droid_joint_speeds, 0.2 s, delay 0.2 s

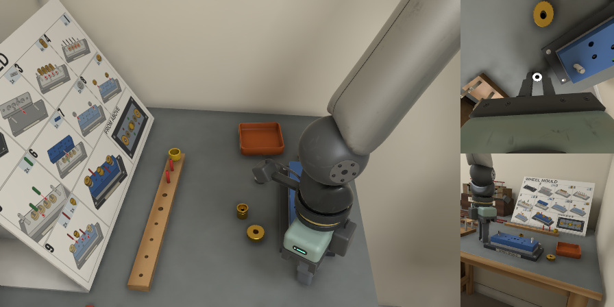R joints 20 35 16 121 -22 26 41, 465 -45 13, 0 0 -100, -46 -89 0, 18. Torso joints 556. Base. Camera 546 321 532, 7 -76 -64, -100 -9 0

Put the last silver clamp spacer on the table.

[0.00, 0.00, 0.00, 0.00, 0.00, 0.00, 0.00, 0.68, 0.000, 0.000, 0.000, 0.00]
